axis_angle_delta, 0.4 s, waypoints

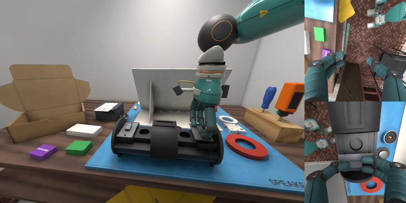R 425 -188 910, -1 1 -100, 96 -29 -1, 23, tips 0 -20 129, 12 20 130, -12 20 130. L 359 260 985, 0 0 -100, -99 15 0, 53, tips 0 36 146, 12 -35 146, -12 -34 147. Base. Head -9 19. Camera 200 -15 1083, 93 -15 -32, -16 -99 0

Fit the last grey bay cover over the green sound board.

right position: -0.1 -0.7 -0.5; rotation: 0.99 0.13 0.11 4.7; gripper: 0.8; thumb: 0.0 0.2 -0.1; index: 0.0 -0.2 -0.1; middle: 0.0 -0.1 -0.1
left position: 0.0 0.0 0.0; gripper: 5.3; thumb: 0.0 0.0 0.0; index: 0.0 0.1 0.0; middle: 0.0 0.0 0.0
